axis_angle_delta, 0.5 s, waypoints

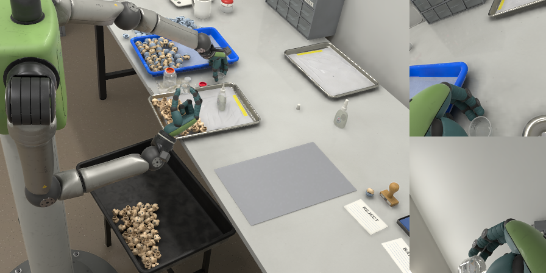R 460 2 315, 0 50 87, 100 2 -1, 24, tips 15 26 125, 24 65 125, 6 66 126, -10 43 56, -22 42 51. L 723 497 17, 13 -11 -99, -66 -75 0, 44, tips 15 -17 124, 24 -76 125, 6 -77 125, -10 -40 66, -22 -39 60. Camera 161 -1213 1233, 22 72 -65, 97 -22 8

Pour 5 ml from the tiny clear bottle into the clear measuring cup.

right position: 0.1 0.0 0.0; gripper: 0.9; thumb: 0.1 1.7 -0.5; index: -0.2 -0.8 -0.2; middle: -0.1 -1.0 -0.4; ring: 0.0 -0.1 0.0; little: 0.0 0.0 0.0
left position: 0.0 0.0 0.0; gripper: 2.9; thumb: 0.0 -0.8 0.0; index: 0.0 0.7 0.0; middle: 0.0 0.9 0.0; ring: 0.0 0.0 0.0; little: 0.1 0.0 0.0
